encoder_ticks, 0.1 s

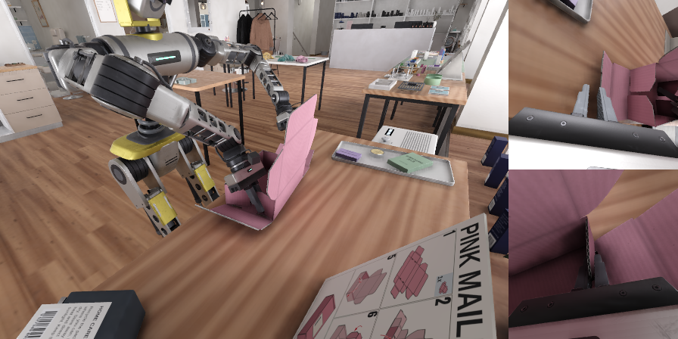R joints 91 15 -129 102 -137 67 -61, 477 -83 803, 57 -13 -81, -16 -99 4, 6. L joints 35 82 -69 113 -102 18 -148, 418 298 821, 54 -43 -72, -7 -88 47, 16. Torso joints 405. Base. Camera 726 -516 1231, -45 72 -52, 86 51 -3
3078,2218,586,3213,488,2811,1350,6,2443,2981,1259,3328,882,2253,363,16,405,0,0,2048

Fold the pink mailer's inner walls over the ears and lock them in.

3068,2214,588,3218,456,2778,1354,7,2459,2954,1282,3384,821,2304,467,33,404,0,0,2048
